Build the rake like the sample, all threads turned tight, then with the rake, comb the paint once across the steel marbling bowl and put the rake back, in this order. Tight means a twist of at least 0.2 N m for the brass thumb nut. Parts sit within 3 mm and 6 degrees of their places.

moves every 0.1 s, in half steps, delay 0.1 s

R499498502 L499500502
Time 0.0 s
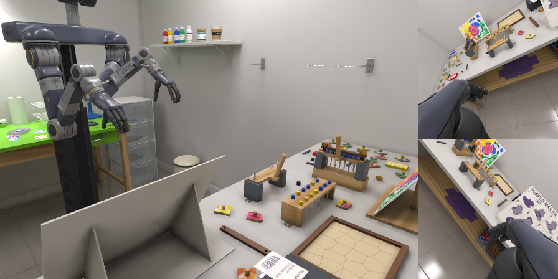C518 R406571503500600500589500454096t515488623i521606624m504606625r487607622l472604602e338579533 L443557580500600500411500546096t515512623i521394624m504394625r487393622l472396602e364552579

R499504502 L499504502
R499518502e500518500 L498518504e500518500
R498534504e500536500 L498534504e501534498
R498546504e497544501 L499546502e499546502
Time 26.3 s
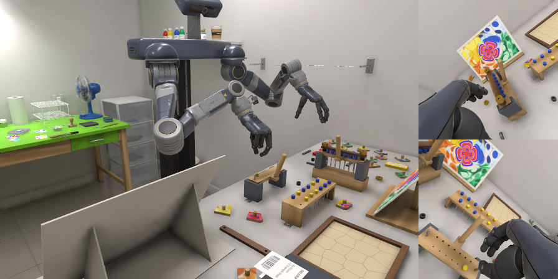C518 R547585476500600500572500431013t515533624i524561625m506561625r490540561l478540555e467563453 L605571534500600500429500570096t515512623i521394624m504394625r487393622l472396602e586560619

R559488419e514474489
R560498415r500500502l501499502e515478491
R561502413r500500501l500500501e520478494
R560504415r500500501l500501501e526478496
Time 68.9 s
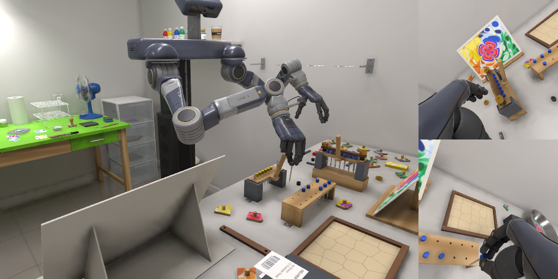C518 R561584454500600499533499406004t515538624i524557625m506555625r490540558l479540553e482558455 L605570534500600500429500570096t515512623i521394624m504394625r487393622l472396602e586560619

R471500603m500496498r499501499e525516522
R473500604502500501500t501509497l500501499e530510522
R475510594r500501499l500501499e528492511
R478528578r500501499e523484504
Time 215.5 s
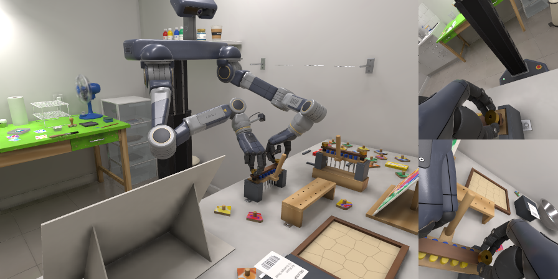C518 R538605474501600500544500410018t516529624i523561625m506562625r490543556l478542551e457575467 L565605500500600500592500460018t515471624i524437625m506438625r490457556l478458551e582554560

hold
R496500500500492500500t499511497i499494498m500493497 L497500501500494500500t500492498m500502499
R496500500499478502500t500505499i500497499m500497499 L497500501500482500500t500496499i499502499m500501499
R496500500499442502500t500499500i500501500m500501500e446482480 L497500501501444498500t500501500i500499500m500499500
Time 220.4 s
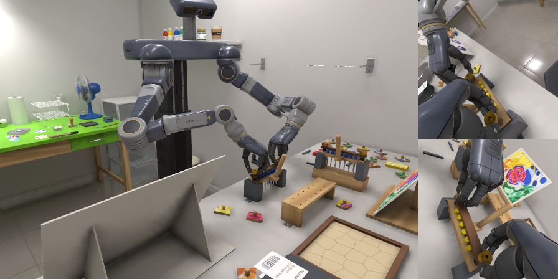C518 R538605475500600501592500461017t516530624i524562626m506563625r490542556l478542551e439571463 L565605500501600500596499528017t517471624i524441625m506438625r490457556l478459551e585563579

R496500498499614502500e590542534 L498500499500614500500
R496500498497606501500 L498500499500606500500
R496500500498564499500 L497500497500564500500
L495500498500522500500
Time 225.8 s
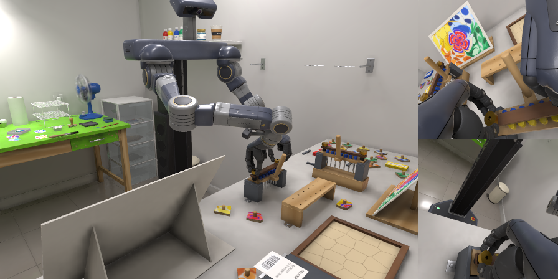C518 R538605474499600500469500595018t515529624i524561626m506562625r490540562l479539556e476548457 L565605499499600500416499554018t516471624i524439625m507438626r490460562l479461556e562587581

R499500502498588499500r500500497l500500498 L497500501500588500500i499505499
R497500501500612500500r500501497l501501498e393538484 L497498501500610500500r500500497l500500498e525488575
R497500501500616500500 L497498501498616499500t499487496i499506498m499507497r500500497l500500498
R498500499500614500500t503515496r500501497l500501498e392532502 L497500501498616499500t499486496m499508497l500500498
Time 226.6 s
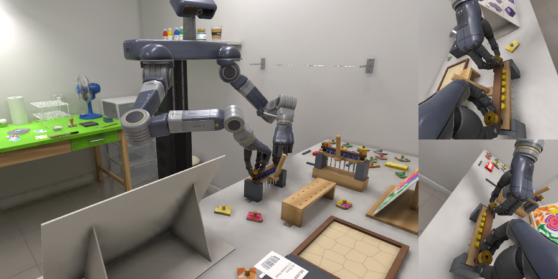C518 R538605475500600500592500539018t515529624i524561626m506563625r490541557l478541552e438560456 L565605500500600501546499589017t516471624i523440625m506438626r490459557l479459552e579574595

R496502498500588500500 L500500500499588502500
R496502498500588500500t503514496i498490497r499501499l500500499 L498500499500588500500
R496500500497592501500 L498500499500592500500t499486496i499507498r500499499e521450424
R496502498497602501500 L498500499500602500500
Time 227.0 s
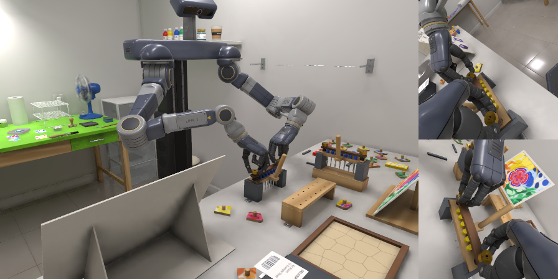C518 R538605475500600500594500465017t516530624i525562626m506563625r490542556l478542551e437567460 L565605500500600500595500533017t516471624i524439625m506439626r490458556l478459551e584565582

R496502498499610502500e576550532 L498500499500610500500
R496500498499616502500 L498500499500616500500
R496500498497596501500 L496500498500596500500
R496500500497550501500 L496500498500550500500
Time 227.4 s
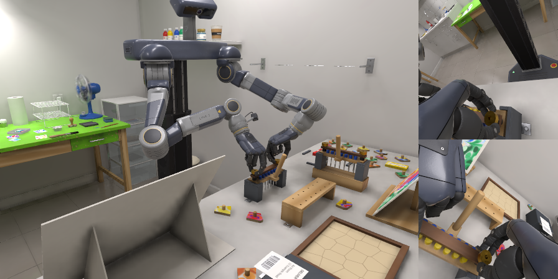C518 R538605474501600501550500414017t517529624i525562626m506562625r490542556l478542551e455576468 L565605500500600500594500465017t517471624i524439625m506439626r490458556l478459551e583555562

Lt497486496r499499500
hold
R496500500500500500500
hold
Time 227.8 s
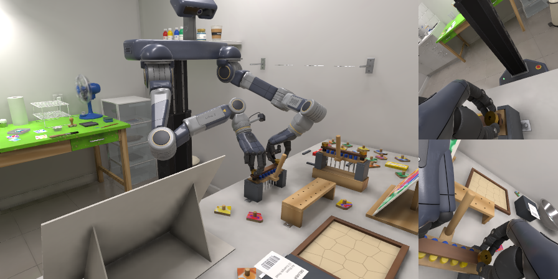C518 R538605474501600500544500410017t517529624i525562626m506562625r490542556l478542551e456577469 L565605500500600500591500460017t516471624i524439625m506438626r490457556l478459551e582554561

hold
L497498501
hold
hold
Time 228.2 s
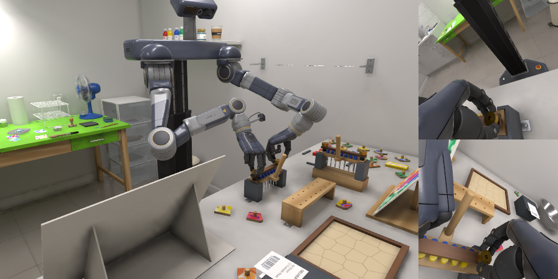C518 R538605474501600500544500410017t517529624i525562626m506562625r490542556l478542551e456577469 L565605500500600500591500460017t515471624i524440625m506438626r490457556l478459551e583554561

Rt499514496i498489496m500494498r500501500
L497498501
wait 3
R496500500499492502500t499511497i498492498m500495498 L496500498500494500500t499489497i499505499m500506498
R496500500499478502500t500504499i499497499m500498499 L495500498500480500500t500496499i500502499m500502499
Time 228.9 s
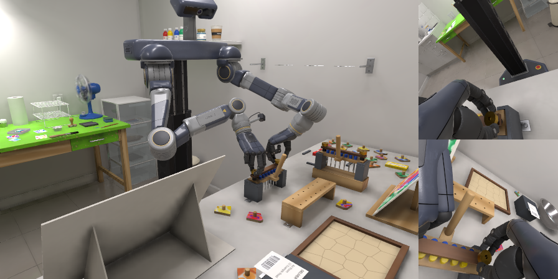C518 R538605474500600500546500411017t517529624i525561626m506562625r490543556l478542551e456577468 L565605500500600500592500461017t515471624i524440626m506438626r490457556l478459551e583554561

R496500500500442500500t500499500i500501500m500501500 L495500498500444500500t500501500i500499500m500499500
R497500501502406501500t499498500i500502500m500502500e415472470 L495500498500408500500t500502500i500498500m500498500e511544577
R497500503500390500500t499497500i500503500m500504500 L496500498500392500500t500503500i500497500m500497500
R498498504501388498500t500496500i500504500m500505500e428442461 L499498502500392500500t500503500i500496500m500496500
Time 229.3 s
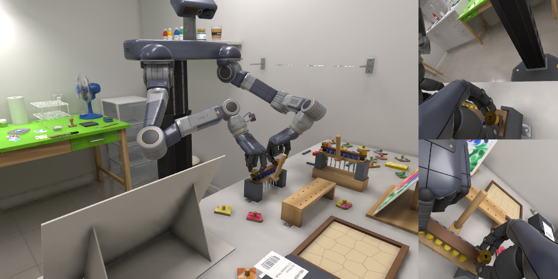C518 R538605474499600500587501451022t517527624i526564626m506564625r490543556l478542551e442572463 L565605499500600500598500519023t514474624i524437626m506436626r490457556l478459551e584563576

R498498504501396498500t499495500i499507499m500506500r500498504l501499504 L498498504500398500500t501505500i500493500m500494500r500502503l500500503
R498496504501406498500t499498500i499506499m500504500r500499503l500499503 L499498502500408500500m500495499r501503504l500501503e482542573
R498498504501410498500i498503498r500498507l501498506 L499498502500412500500t501500500m500497499r500502507l501502506
R499498506501410498500i499499499r500500504l500499503 L499498502500412500500t500498500
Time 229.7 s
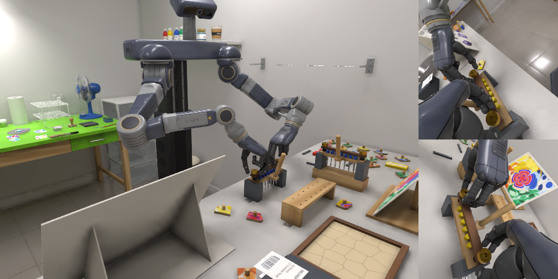C518 R538605474499600499599501512034t516523624i524574626m506570625r490542559l478540554e436559456 L565605499501600500568499574033t515478624i524431626m506430625r490459559l478459554e580573592

R498498510503408499500t499500500i500497499r500500504l500500503 L498498504499412502500r500500504l500500503
R497498512503400499500t499500500i501495500r500500502l500500502 L498500504500406500500l500500502
R493502515502388501500i502494500r500500502 L498504504501396498500r500500502l500500502
R492504514501382503500i503494500e604474494 L497504501500388500500r500500502
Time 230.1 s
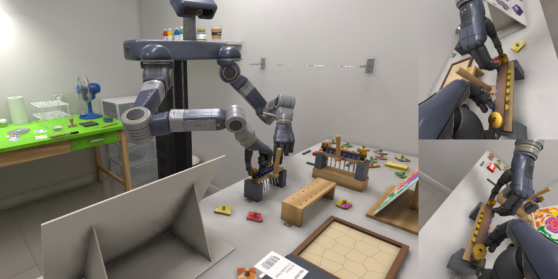C518 R539604474501600499561500579033t515523624i520572625m506570625r490541564l478539558e448556453 L565604500500600500494500600034t513479625i524431625m506430625r490460565l478461559e571582598

R490506508501380503500i503495500r500500501l501500501e616464500 L497502501502386501500t502496500
R490512502499380502500i504496501r500499501l501500501e618464512 L495500498502386501500
R487514499499384502500e615466521 L494500495503386499500t507493500
R489512495499418502500i503499501m500502501r500499501e579474520 L492500494501418498500t511492500
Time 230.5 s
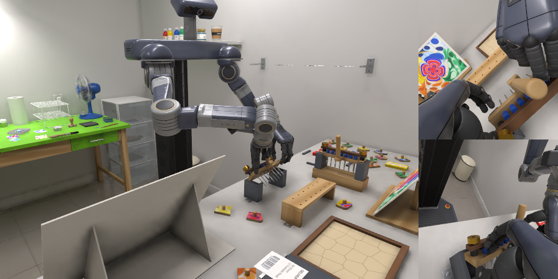C518 R539603476501600501490499599029t515523624i522567624m506568624r490541565l479539559e472548455 L566604501499600500428500569035t505480624i524430626m506430625r490460566l478461559e563587585

R489512495499462502500i503502501 L486500492501466498500t516493500
Ri503503501m501507504
Ri503504501m501508504 Lt520498501
R487512494497498501500i502506501m501510505 Lt522499501
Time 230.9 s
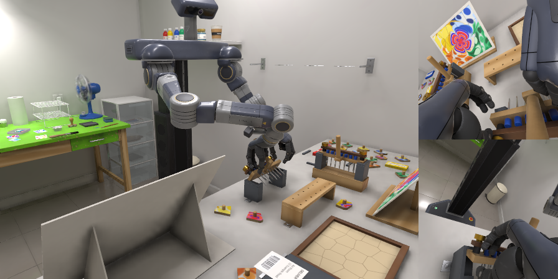C518 R539603475500600501464499593026t515524624i525565625m506564623r490540566l479539559e477546456 L567604501500600500413500549027t502472622i524430626m506430625r490460566l478461559e562587582

Ri502507501m502511505 Lt523500501
Ri502507501m502513505 Lt525501501
Ri501507501m502514505 Lt527502501
Ri500507502m502515505 Lt529502501
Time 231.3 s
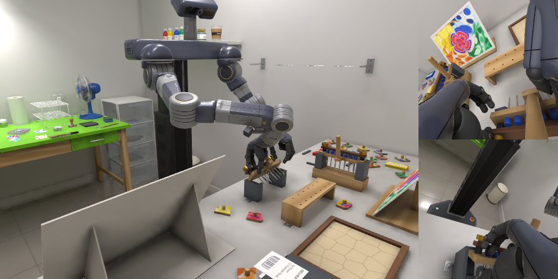C518 R539603475499600501464499593027t515524624i526567625m506565623r490540566l479539559e477546456 L567604501501600500413500549027t503472622i524430626m506430625r490460566l478461559e563587582

Ri499508502m502515505 Lt529503501
Rm502516505 Lt530503501
Rm502517505 Lt531503501
Ri499508501m501517505
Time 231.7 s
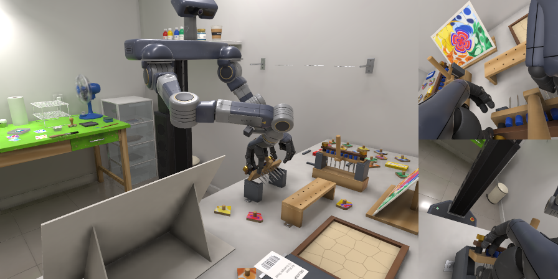C518 R539603475499600501464499593028t515524624i524568625m506566624r490540566l479539559e477546456 L567604501501600500413500549028t504473622i524430626m506430625r490460566l478461559e563587582

Rm501518505 Lt532503501
Ri500508501m501519505
hold
Rm502519505
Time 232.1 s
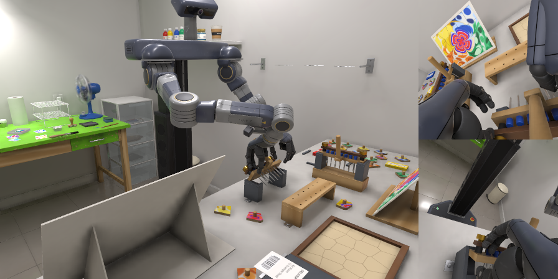C518 R539602474499600501464499593030t515524624i523570626m506567624r490540566l479539559e477546456 L568604501501600501413501549029t505474623i524430626m506430625r490460566l478461559e563587582

Rm502520505
hold
Rm501521505 L478502486499498502500
Lt531503500
